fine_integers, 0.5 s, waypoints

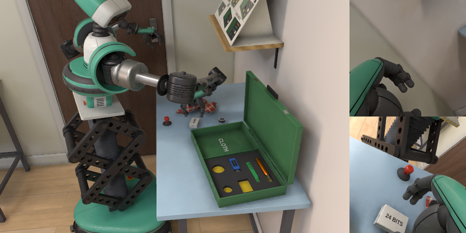R 370 -215 59, -1 0 -100, -77 63 1, 55, tips 15 12 124, 24 82 125, 6 82 125, -10 40 66, -21 39 60. L 418 389 191, 37 -10 -92, -89 24 -38, 36, tips 15 -22 124, 24 -73 125, 6 -72 125, -10 -40 66, -21 -39 60. Base. Camera -142 -1345 855, 29 79 -54, 92 -39 -7
37022,-21544,5875,13396,-28297,-130,5493,1463,1184,12408,2389,8172,12513,625,8181,12522,-976,4018,6626,-2113,3899,5966,41820,38928,19107,-17502,22709,-4536,3580,1516,-2150,12436,2367,-7258,12549,647,-7203,12528,-988,-4047,6632,-2094,-3913,5991,0,0,0

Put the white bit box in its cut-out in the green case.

36968,-21497,4708,13334,-28378,-140,5490,1473,1204,12409,2387,8211,12512,622,8186,12518,-978,4023,6625,-2089,3891,5970,41787,38899,19184,-17497,22703,-4548,3589,1525,-2140,12436,2372,-7213,12555,645,-7217,12533,-998,-4089,6550,-2065,-3912,5997,-14,-6,2
